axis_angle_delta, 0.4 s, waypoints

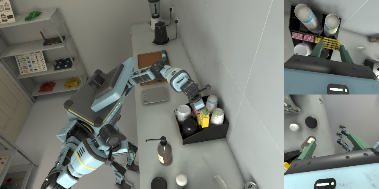R 381 -277 307, -1 0 -100, -86 -51 1, 109. L 674 179 288, 36 23 -90, 53 -85 0, 53. Base. Camera 793 -577 1165, -41 59 -69, 89 44 -15

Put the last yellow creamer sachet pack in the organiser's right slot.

right position: 0.0 0.0 0.0
left position: 0.3 -0.2 -6.5; gripper: 5.2
base: 0.0 0.0 0.0
